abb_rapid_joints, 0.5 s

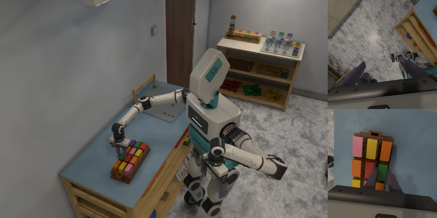R joints 72 36 -74 72 -105 91 -5, 562 -257 79, 0 0 -100, 62 -78 0, 33. L joints 156 75 -122 108 -64 115 -145, 330 399 377, 0 0 -100, 0 -100 0, 128. Torso joints 391. Base. Camera 909 1027 1481, -37 -70 -61, -88 48 -2
T_ROB_R: MoveAbsJ [72.1,35.8,-73.8,71.6,-105.4,90.6,-4.7], vmax, fine, tool0;
T_ROB_R: g_MoveTo 33.1;
T_ROB_L: MoveAbsJ [155.8,75.1,-122.1,108.4,-64.4,115.3,-145.4], vmax, fine, tool0;
T_ROB_L: g_MoveTo 128.0;
Set_torso [391.5];
Set_base [0.0,0.0,0.0];

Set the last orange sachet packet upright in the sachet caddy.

T_ROB_R: MoveAbsJ [72.2,35.9,-73.8,71.6,-105.3,90.7,-4.7], vmax, fine, tool0;
T_ROB_R: g_MoveTo 27.1;
